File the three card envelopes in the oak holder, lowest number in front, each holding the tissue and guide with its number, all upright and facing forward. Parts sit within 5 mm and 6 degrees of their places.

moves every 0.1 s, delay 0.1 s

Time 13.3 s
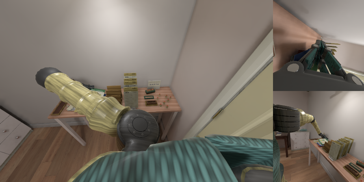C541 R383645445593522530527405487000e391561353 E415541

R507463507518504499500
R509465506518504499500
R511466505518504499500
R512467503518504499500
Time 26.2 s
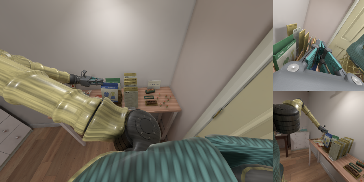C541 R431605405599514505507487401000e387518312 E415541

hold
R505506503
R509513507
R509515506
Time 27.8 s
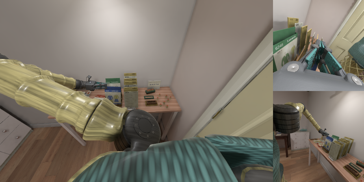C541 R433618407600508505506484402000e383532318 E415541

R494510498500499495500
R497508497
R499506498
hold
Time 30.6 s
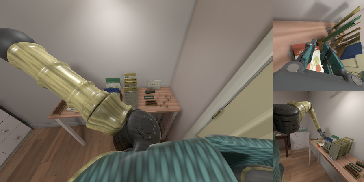C541 R397645427573562529565448445023e399520344 E415541

R483519515487490511500
R486519515487490510500
R491521513488491510500
R497523511488491510500e527502536
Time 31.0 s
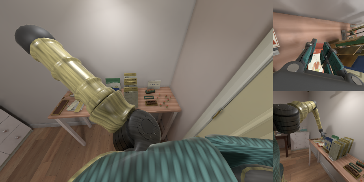C541 R390654433559577525580451465023e408520358 E415541

R504523508489491509500e528501534
R509521505491493508500e524501527
R507512502495496505500e515501517
R502503499
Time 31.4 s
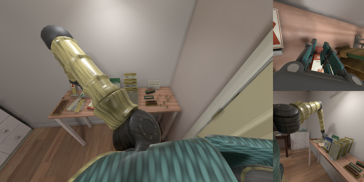C541 R392663437546587519588457482023e417521369 E415541

hold
R501499499
hold
hold
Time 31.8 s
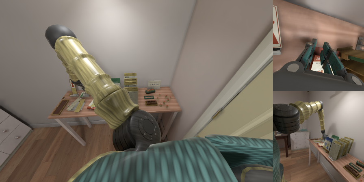C541 R392664437545587519589458483023e418521370 E415541

R501503501
R503506502
R503507502
R503506502
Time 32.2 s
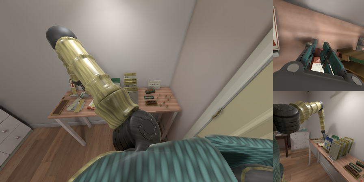C541 R393666438545587519589458483023e418522371 E415541

R503503501
R504502500
R504502499
R504502499500501499500
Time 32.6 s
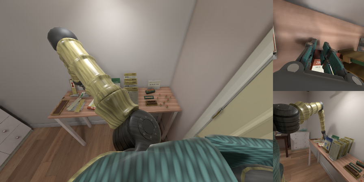C541 R394667438545587519589458483023e418523371 E415541

R503502500500501499477
R503502500
hold
hold
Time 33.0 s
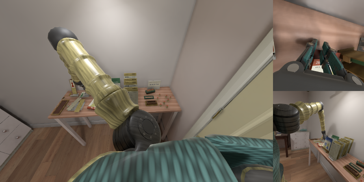C541 R394667438546587518589457483018e418523371 E415541

R502499500500500496500
R500494501499500490500
R499491501498500485500
R499490501498501483500
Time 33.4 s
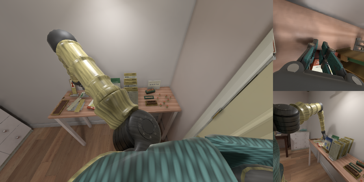C541 R393665439555582516584447484011e413528370 E415541

R500490500498501482500e482526492
R501489499498500483500e483526494
R502489499499500483500e482526491
R502489499499499482500e483527490
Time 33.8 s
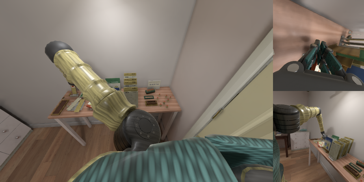C541 R393660439575565512566426488004e406540367 E415541

R502489499498499482500
R502490499498500483500
R502492499499500487500
R501495499
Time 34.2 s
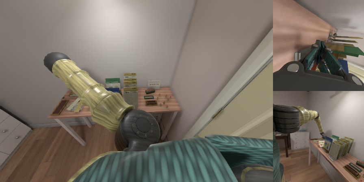C541 R393656438589545510545411491001e400551364 E415541

hold
hold
hold
R492488497504501498500
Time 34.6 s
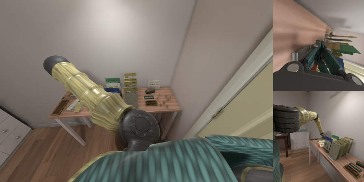C541 R393655438590542510543410491000e400551364 E415541

R486476495509502497500
R485466495514502497500
R489461496517503496500
R494461497518503495500e492489485
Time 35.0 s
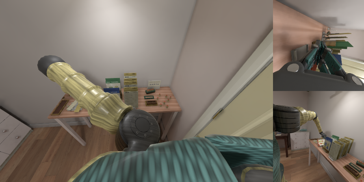C541 R388642437592535514538412472000e396547356 E415541

R497464498518503495500e492489483
R500466497517504495500e492490481
R501467494517504495500e492492483
R501468492518503495500e492492482
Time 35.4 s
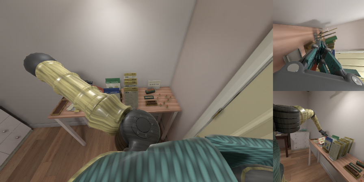C541 R388629436595526517531419450000e392542349 E415541

R501470492518503495500
R501471491518504496500
R500473489518504496500
R500475487518504495500
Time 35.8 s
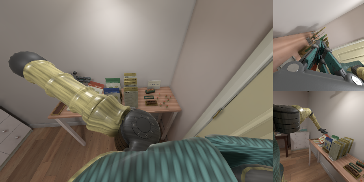C541 R388616433597515518523435428000e389539340 E415541

R500477486518504495500
R499478485517503495500
R499480484517504495500e493501483
R501482483518504496500e493502484
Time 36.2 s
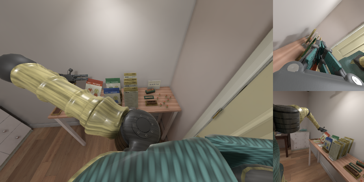C541 R388606426599504515515455412000e385539332 E415541

R505485483518503496500e492503482
R514488484516503495500e494500482
R525491487514503495500e496497484
R540495493509501496500e499491488
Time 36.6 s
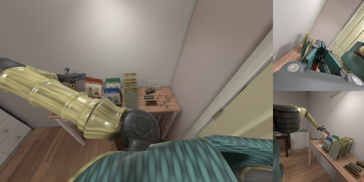C541 R392600420599494510508479403000e382539324 E415541

R550499498505500497500e501489492
R554501501502500497500e502490497
R551502502501500497500e503491500
R542504502501500497500
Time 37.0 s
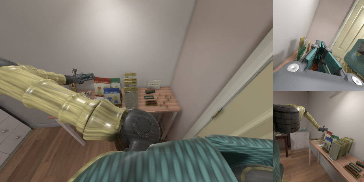C541 R414600419599487508507486401000e383535322 E415541

R531505503500499498500
R516503502
R505501501
hold
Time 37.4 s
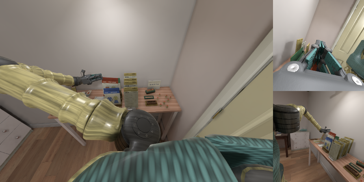C541 R425602420598485509507487401000e383535322 E415541

R501500500500501499500
hold
R500500499
hold
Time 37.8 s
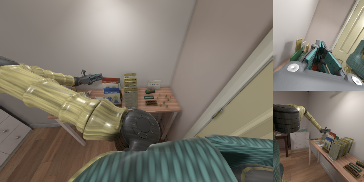C541 R425602420598484508506487401000e383536322 E415541

R500499499500499500500
R502502501
R507507504500500501500
R509512505e502504511
